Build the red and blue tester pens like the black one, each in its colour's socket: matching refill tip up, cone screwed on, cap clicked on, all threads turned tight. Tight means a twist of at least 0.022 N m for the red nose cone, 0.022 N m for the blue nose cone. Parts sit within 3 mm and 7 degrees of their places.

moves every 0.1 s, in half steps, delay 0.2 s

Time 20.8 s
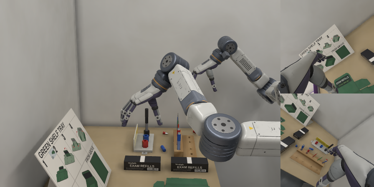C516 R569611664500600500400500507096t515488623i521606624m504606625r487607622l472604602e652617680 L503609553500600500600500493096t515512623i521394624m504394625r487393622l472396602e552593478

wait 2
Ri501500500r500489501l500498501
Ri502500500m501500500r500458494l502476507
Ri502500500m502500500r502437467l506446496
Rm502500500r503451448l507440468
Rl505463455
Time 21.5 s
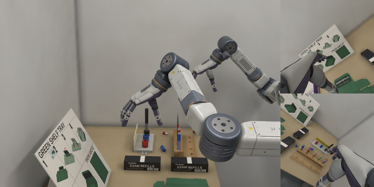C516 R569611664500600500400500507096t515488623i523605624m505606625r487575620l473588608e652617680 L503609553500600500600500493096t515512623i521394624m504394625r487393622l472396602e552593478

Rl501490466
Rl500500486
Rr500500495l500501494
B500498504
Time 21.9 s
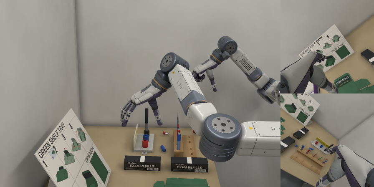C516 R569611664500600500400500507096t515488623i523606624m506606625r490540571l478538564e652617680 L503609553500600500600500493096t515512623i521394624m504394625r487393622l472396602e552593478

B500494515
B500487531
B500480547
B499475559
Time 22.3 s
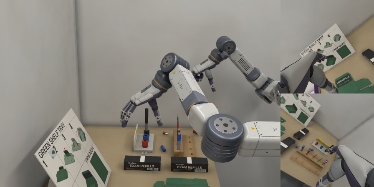C516 R566610663500600500400500504096t515488623i523606624m506606625r490540566l479539560e650617681 L503609550500600500600500496096t515512623i521394624m504394625r487393622l472396602e553593478

B498471569
B496470574
B494470575
B494471574
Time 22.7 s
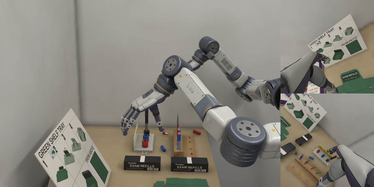C516 R547611656500600500401500487096t515488623i523606624m506606625r490540566l479539560e629617687 L504609534500600500599500513096t515512623i521394624m504394625r487393622l472396602e565593471

B493474568
B492479558
B493484546
B496489531
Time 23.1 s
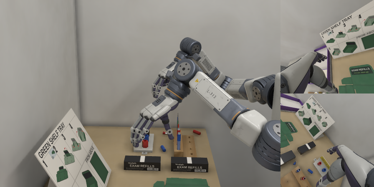C516 R529611643500600500406500467096t515488623i523606624m506606625r490540566l479539560e602617690 L512609515500600500594500533096t515512623i521394624m504394625r487393622l472396602e585593466

B498495515
hold
hold
hold
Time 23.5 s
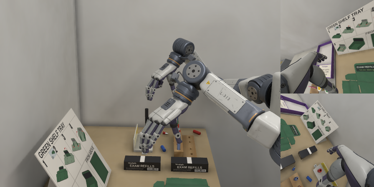C516 R524611637500600500408500460096t515488623i523606624m506606625r490540566l479539560e590617689 L516609508500600500592500540096t515512623i521394624m504394625r487393622l472396602e595593464

hold
hold
hold
R500496500 L500496500
R500486500e500486500 L500486500e500486500
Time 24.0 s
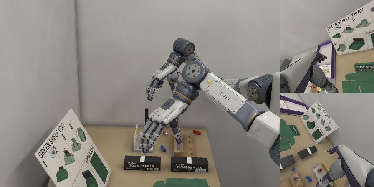C516 R524611637500600500408500460096t515488623i523606624m506606625r490540566l479539560e590617689 L516609508500600500592500540096t515512623i521394624m504394625r487393622l472396602e595593464

R500470500e500470500 L500470500e500470500
R500458500e500456500 L500456500e500456500
R502448499e498450501 L502448499e500452500
R500444500e496446501 L500444500e499450503
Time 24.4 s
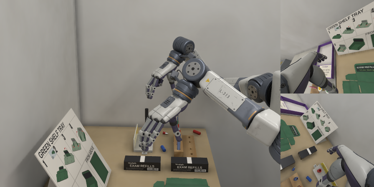C516 R524608637500600500408500460096t515488623i523606624m506606625r490540566l479539560e590615689 L516607508500600500592500540096t515512623i521394624m504394625r487393622l472396602e595590464

R500450500e498452501 L500450500e499454503
R500456500e500456500 L500456500e500456500
R500456500e500456500 L500456500e500456500
R500456500e500456500 L500456500e500456500
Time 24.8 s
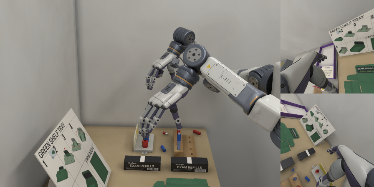C516 R524598637500600500408500460096t515488623i523606624m506606625r490540566l479539560e589605689 L516597508500600500592500540096t515512623i521394624m504394625r487393622l472396602e595581465

R500456500e500456500 L500458500e500456500
R500456500e500456500 L500456500e500456500
R500456500e500456500 L500458500e500456500
R500458500e500458500 L500458500e500458500
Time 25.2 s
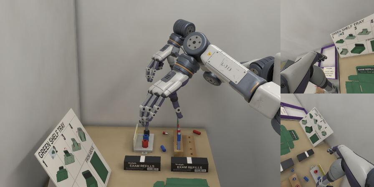C516 R524590637500600500408500460096t515488623i523606624m506606625r490540566l479539560e589597689 L516588508500600500592500540096t515512623i521394624m504394625r487393622l472396602e595573465

R500460500e500460500 L500460500e500458500
R500462500e500462500 L500462500e500460500
R500464500e502464499 L500464500e500462500
R500458500e500456500 L500458500e500458500
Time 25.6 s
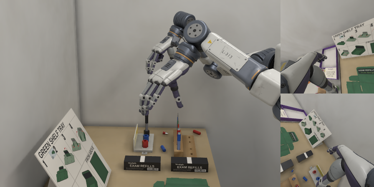C516 R524582637500600500408500460096t515488623i523606624m506606625r490540566l479539560e589589689 L516580508500600500592500540096t515512623i521394624m504394625r487393622l472396602e595565464

R500458500e500458500 L500458500e500458500
R500460500e500460500 L500458500e500460500
R500460500e500460500 L500460500e500460500
R500464500e502462499 L500464500e500462500
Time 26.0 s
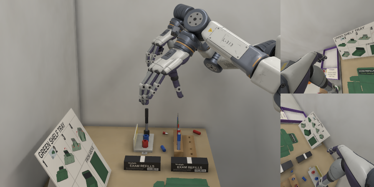C516 R524574637500600500408500460096t515488623i523606624m506606625r490540566l479539560e589581689 L516573508500600500592500540096t515512623i521394624m504394625r487393622l472396602e595557464

R500474500e504470499 L500474500e501468497
R500488500
hold
hold
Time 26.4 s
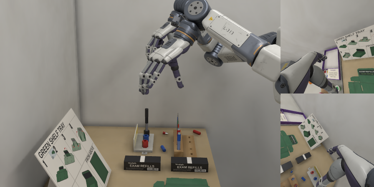C516 R524567637500600500408500460096t515488623i523606624m506606625r490540566l479539560e590574689 L516566508500600500592500540096t515512623i521394624m504394625r487393622l472396602e595550464

hold
hold
hold
R502506499t500502501i500499501m500498500 L500498500
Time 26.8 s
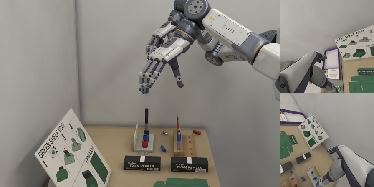C516 R524567637500600500408500460096t515488623i523606624m506606625r490540566l479539560e590574689 L516566508500600500592500540096t515512623i521394624m504394625r487393622l472396602e595550464

R504516499t500505501i500493501m500495500
R508534499t500504501i500493501
R512550498t500510501i501491500m500490500
R518572496500498500500t500512500i501495498m500488500
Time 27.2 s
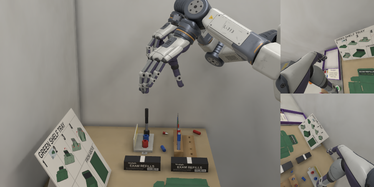C516 R524569637500600500408500460095t515491624i523599626m506603625r490540566l479539560e590575689 L516566508500600500592500540096t515512623i521394624m504394625r487393622l472396602e595550464

R521588494t500512500m500488500
R524602496500498500500t500510500i500492499m500488500
R526612495t500512500i500488500m500488500
R528614494500498500500t500512500i500487500m500488500e580574475
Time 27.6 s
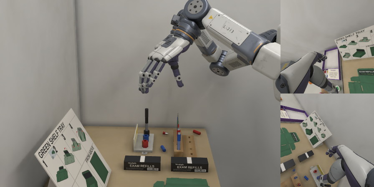C516 R528583636500600500409500459071t515505624i524591625m506589625r490540566l479539560e596586687 L516566508500600500592500540096t515512623i521394624m504394625r487393622l472396602e595549464

R528616494t500510500i500488500m500488500
R528616494500498500500t500509500i500488500m500489500
R528618494500498500500t500509500i500493500m500495500
R528618494t500503500i500495500m500496500
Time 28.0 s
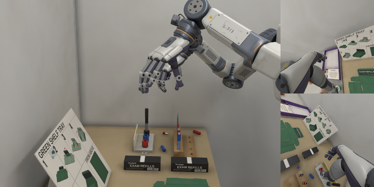C516 R532604635500600500409500458042t515518625i524575625m506574625r490540566l479539560e610600683 L516566508500600500592500540096t515512623i521394624m504394625r487393622l472396602e595549464

R528616494500498500500t500504500i500497500
R526610495t500502499m500498499
R524602496501498502500t500510498i499495499m500495498r500501498l500500498
R520584497t500503500i500499500m500498500r500500499l500500499
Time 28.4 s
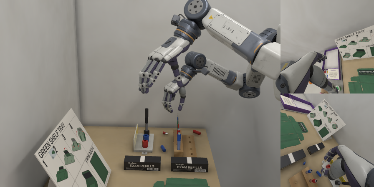C516 R538626634500600500410500457029t515524625i524568625m506568625r490540566l479539560e626610676 L516566508500600500592500540096t515512623i521394624m504394625r487393622l472396602e595549464

R516568496t500507499i500497500m500497500r500500498l500500498
R512546498t500496501i500502501m500502501r500500501l500500501
R508530497i500502500
R504514499500498500500
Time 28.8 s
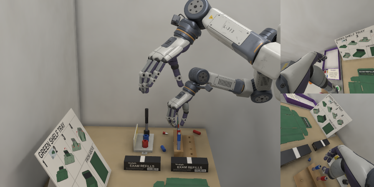C516 R541642634500600500410500457019t515531624i524565625m506565625r490540565l478539558e637614671 L516566508500600500592500540096t515512623i521394624m504394625r487393622l472396602e595549464

hold
hold
hold
hold
hold
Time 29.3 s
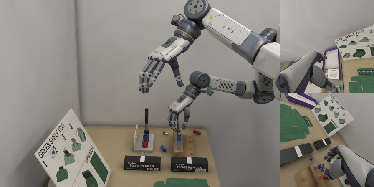C516 R542645633500600500410500456026t515526624i524567625m506567625r490540566l478539560e639614669 L516566508500600500592500540096t515512623i521394624m504394625r487393622l472396602e595549464

hold
R501506502
R503516501
R503528501
R502536499
R502534499
R502526499
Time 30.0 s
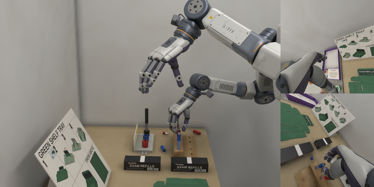C516 R542648634500600500410500456026t515526624i524567625m506567625r490540566l478539560e640615669 L516566508500600500592500540096t515512623i521394624m504394625r487393622l472396602e595549464

R500514500
hold
hold
Rt500506500i500496500m500495500
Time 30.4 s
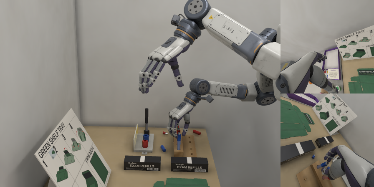C516 R542652633500600500410500456026t515526624i524567625m506567625r490540566l478539560e641615667 L516566508500600500592500540096t515512623i521394624m504394625r487393622l472396602e595549464

hold
Rt500506500i500496500m500495500
Rt500505500i500496500m500495500
Rt500504500i500496500m500495500
Rt500504500i500495500m500495500
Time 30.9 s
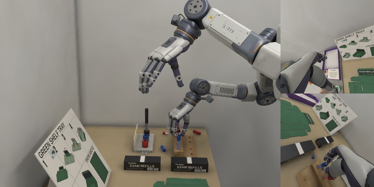C516 R542652633500600500410500456016t515532624i524563625m506562625r490540566l478539560e641615667 L516566508500600500592500540096t515512623i521394624m504394625r487393622l472396602e595549464

Ri500495500m500497500
Rt499500500i500495500m500500499
Ri500495500m500501499
Rt500506498i500499499m500497499
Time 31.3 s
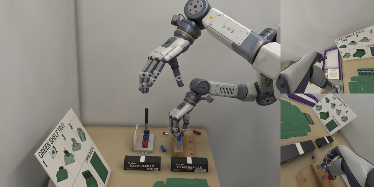C516 R542652633500600500410500456008t516535625i524558625m506558626r490540566l478539560e641615667 L516566508500600500592500540096t515512623i521394624m504394625r487393622l472396602e595549464

Rt501512496i499497498m500494498r500500498l501500498
Rt501511497r500500497
Rt501511497i499495498m500494498l501501497
Rr500500497
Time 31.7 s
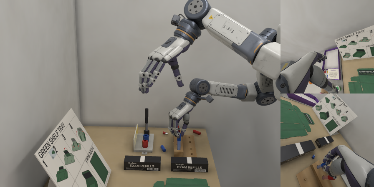C516 R542652633500600500410500456006t515536624i524556625m506558625r490540566l478539559e641615667 L516566508500600500592500540096t515512623i521394624m504394625r487393622l472396602e595549464

Rm500493497r500500497l501500498
Rt501511496i498495498r500500497l500500498
Rr500500497l500500498
Rt500512496l500500498
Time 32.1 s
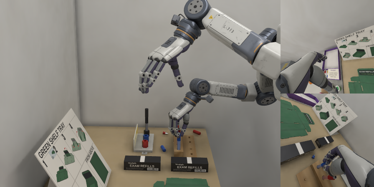C516 R542652633500600500410500456005t515537624i524556625m506557625r490540562l479540556e641615667 L516566508500600500592500540096t515512623i521394624m504394625r487393622l472396602e595549464

R500496500t500511496r500501497l500501498
R500492500l500501498
R500480500
R500468500t500510497r499501499l500501498
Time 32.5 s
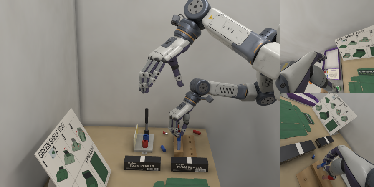C516 R542652633500600500410500456005t515537624i523556625m507557625r491540559l479540553e641615667 L516566508500600500592500540096t515512623i521394624m504394625r487393622l472396602e595549464

R500454500
R501446502i499496499r499501499
R500442500r500501499
R500446500
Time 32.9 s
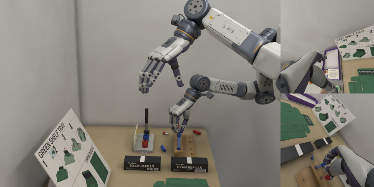C516 R542647634499600500410500456005t515536624i523556625m507557625r490542557l478541551e640614669 L516566508500600500592500540096t515512623i521394624m504394625r487393622l472396602e595549464

R500456500
R500470500
R500484500
R500494500
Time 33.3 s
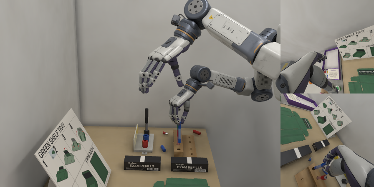C516 R542637633499600500410500456005t515536624i523556625m507557625r490542556l478542551e637612672 L516566508500600500592500540096t515512623i521394624m504394625r487393622l472396602e595549464

R500498500
hold
hold
hold
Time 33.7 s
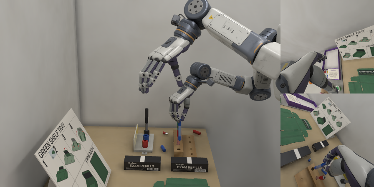C516 R542635633500600500410500456005t515536624i523556625m507557625r490542556l478542551e636612673 L516566508500600500592500540096t515512623i521394624m504394625r487393622l472396602e595549464

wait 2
R494500506
R486498514
R471498527
R457496541503500501500
R440496558503498501500
R425494569
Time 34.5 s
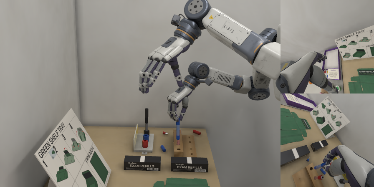C516 R540635636500600500410500456005t515536624i523556625m507557625r490542556l478542551e635611674 L516566508500600500592500540096t515512623i521394624m504394625r487393622l472396602e595549464

R414494582501498502500
R410492585501498504500i500496499m499493497r500501500
R411492585503498503500
R418492578503500503500
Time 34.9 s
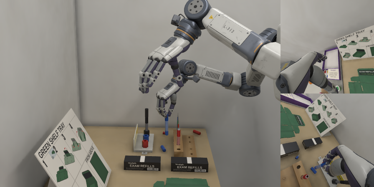C516 R527634648499600501411500455005t515536624i523556625m507557625r490542556l478542551e625608678 L516566508500600500592500540096t515512623i521394624m504394625r487393622l472396602e595549464

R431492567503500503500
R443494554
R462496537
R476498523
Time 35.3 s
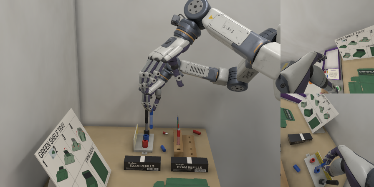C516 R512632663497600502411499454005t515537624i524556625m506556625r490543556l478542551e612603681 L516566508500600500592500540096t515512623i521394624m504394625r487393622l472396602e595549464

R490498512
hold
R500500500
hold
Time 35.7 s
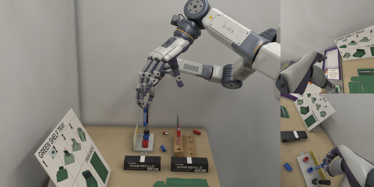C516 R506632668497600503411498454005t515537624i524556625m506556625r490543556l478542551e607601682 L516566508500600500592500540096t515512623i521394624m504394625r487393622l472396602e595549464

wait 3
R502502499498500501500
R504502499496498499500
R506502500494498500500t499510497m500493496
R504500501493500498500
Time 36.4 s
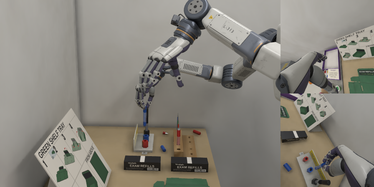C516 R506632668497600502411498454005t515537624i524556625m506556625r490543556l478542551e607601682 L516566508500600500592500540096t515512623i521394624m504394625r487393622l472396602e595549464

R504500501
hold
hold
hold
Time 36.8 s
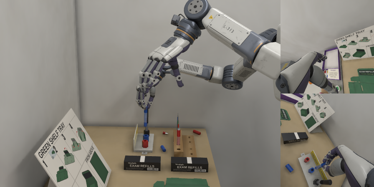C516 R507632668497600499411497454005t515536624i524555625m506556625r490543556l478542551e608601681 L516566508500600500592500540096t515512623i521394624m504394625r487393622l472396602e595549464

hold
R500506500
R500514500
R500526500501500497500
R500536500
R500542500503500497500
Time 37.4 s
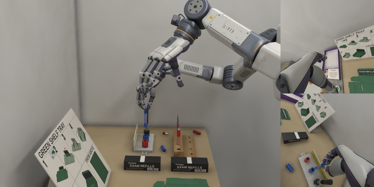C516 R507634668497600499411497454005t515536624i524555625m506556625r490543556l478542551e608602681 L516566508500600500592500540096t515512623i521394624m504394625r487393622l472396602e595549464

R499544498
R499536498
R500530500
R500522500500500500500
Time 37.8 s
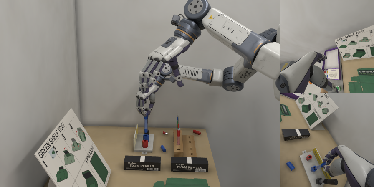C516 R507641668499600500411500454005t515536624i524555625m506556625r490543556l478542551e608603680 L516566508500600500592500540096t515512623i521394624m504394625r487393622l472396602e595549464

R500522500
R500520500
R498516501
R500508500
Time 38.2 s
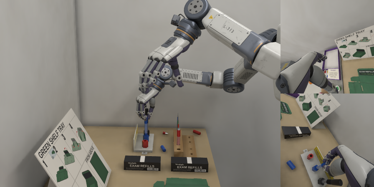C516 R507646668500600500411500454005t514536624i524555625m506556625r490543556l478542551e608605679 L516566508500600500592500540096t515512623i521394624m504394625r487393622l472396602e595549464

R500504500
hold
hold
R500504500
R500508500
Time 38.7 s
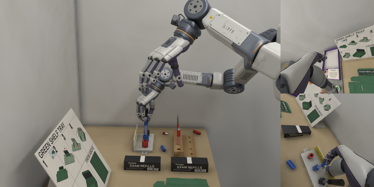C516 R507647668499600500411500454005t514536624i524555625m506556625r490543556l478542551e608605679 L516566508500600500592500540096t515512623i521394624m504394625r487393622l472396602e595549464

R500514500
R500516500
R500516500
R500512500
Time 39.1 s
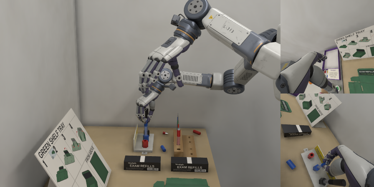C516 R507649668500600500411500454005t514536624i524555625m506556625r490543556l478542551e608606678 L516566508500600500592500540096t515512623i521394624m504394625r487393622l472396602e595549464

hold
hold
hold
Rt500505498i499499499m500496498
Rt499500500i500499500m500499500
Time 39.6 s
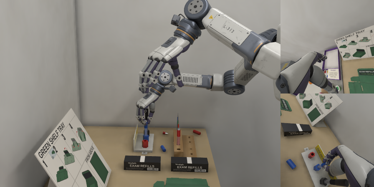C516 R507651668499600500411500454006t514536624i524556625m506557625r490543556l478542551e608607678 L516566508500600500592500540096t515512623i521394624m504394625r487393622l472396602e595549464

Rt500498500i500502500m500502500
Rt500496500i500504500m500504500
Rt500492500i500511500m500510500r500499502l500499501
Ri500512500m500510500r500500504l501498505
Rt501496500i500507500m500506500r500499504l500499504
Ri500501500m500501500r500497504l501498504
Rr500497504l500499504
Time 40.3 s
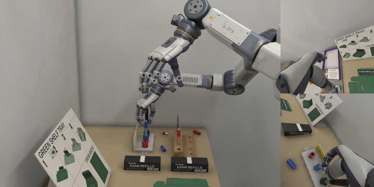C516 R507651668500600500411500454022t514528625i524565625m506566625r490542558l478540552e608607678 L516566508500600500592500540096t515512623i521394624m504394625r487393622l472396602e595549464

Rl500500504
Rr500500502
Rr500500502
Rl501500501
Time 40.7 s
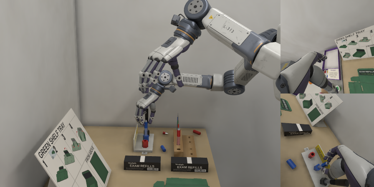C516 R507651668500600500411500454025t515527624i524566625m506567625r490540563l478539558e608607678 L516566508500600500592500540096t515512623i521394624m504394625r487393622l472396602e595549464

Rr500500502
R500498500r500501501
R500492500
R500480500
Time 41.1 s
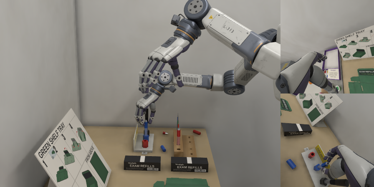C516 R507651668499600500411500454025t515527624i524566625m506567625r490540565l479539560e608607678 L516566508500600500592500540096t515512623i521394624m504394625r487393622l472396602e595549464

R500462500
R504444499t500499500i500501500
R522432486
R546428473500502500500
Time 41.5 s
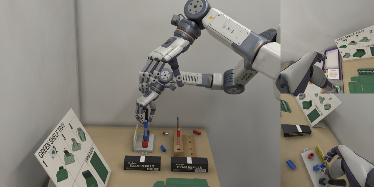C516 R507648668499600500411499454025t515527624i524566625m506567625r490540566l479539560e608606678 L516566508500600500592500540096t515512623i521394624m504394625r487393622l472396602e595549464

R573446455
R594468443499502498500
R608492434499502498500
R608502434
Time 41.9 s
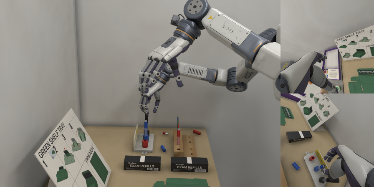C516 R514635664499600500411499454026t515526624i524567625m506567625r490540566l479539560e614604681 L516566508500600500592500540096t515512623i521394624m504394625r487393622l472396602e595549464

R604512435499502498500
R594518441499502498500
R567534457
R538546476500502500500
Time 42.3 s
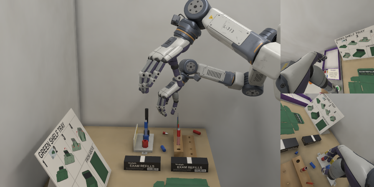C516 R534635652499600500410500456026t515526624i524567625m506567625r490540566l479539560e632609676 L516566508500600500592500540096t515512623i521394624m504394625r487393622l472396602e595549464

R514546491
R502534499
R498518501
hold
